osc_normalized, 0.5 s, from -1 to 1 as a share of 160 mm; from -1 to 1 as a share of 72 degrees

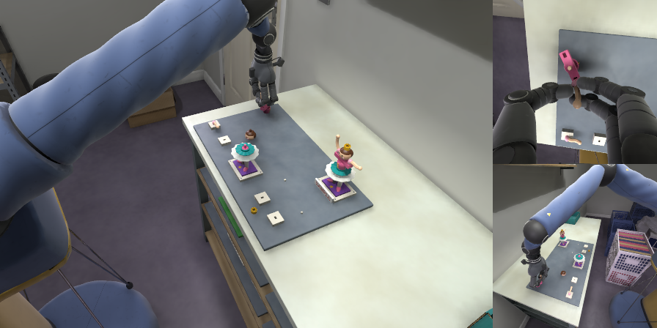R 908 101 76, 6 7 -100, -13 -99 -8, 0, tips 0 -14 159, 15 12 160, -15 1 157. Camera 252 -729 764, 42 59 -69, 82 -57 1

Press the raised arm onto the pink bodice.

[0.005, 0.007, -0.034, 0.043, -0.056, -0.009, 1.00, 0.000, 0.000, 0.000, 0.000, 0.000, 0.000, 0.000, 0.000, 0.000]
